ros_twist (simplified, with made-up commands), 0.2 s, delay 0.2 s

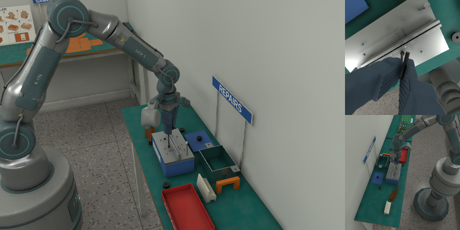R 533 154 168, -1 2 -100, -60 -80 -1, 3. Base. Camera 438 -901 898, 9 84 -53, 99 -13 -3

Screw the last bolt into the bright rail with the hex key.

twist: {linear: {x: -0.002, y: 0.000, z: -0.001}, angular: {x: 0.00, y: 0.00, z: -0.40}}
gripper: {position: 0.000}
cmd_vel: {linear: {x: 0.000, y: 0.000}, angular: {z: 0.00}}
